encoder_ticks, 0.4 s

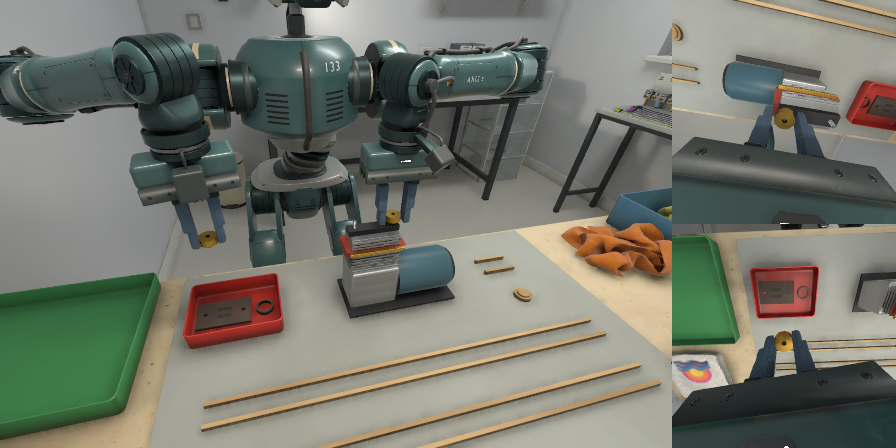R joints 102 42 -88 94 -79 99 -138, 481 -196 1018, -1 1 -100, -19 98 2, 23. L joints 102 29 -92 98 101 -93 -114, 451 91 991, 0 1 -100, -5 -100 -1, 31. Torso joints 348. Base. Camera 869 -106 1279, -81 19 -56, 23 97 0
3211,2528,1042,3118,1145,3170,474,23,3212,2376,1002,3158,3199,989,751,31,348,0,0,2048

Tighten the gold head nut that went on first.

3212,2528,1042,3117,1145,3171,474,14,3242,2375,967,3156,3221,1014,1344,31,347,0,0,2048
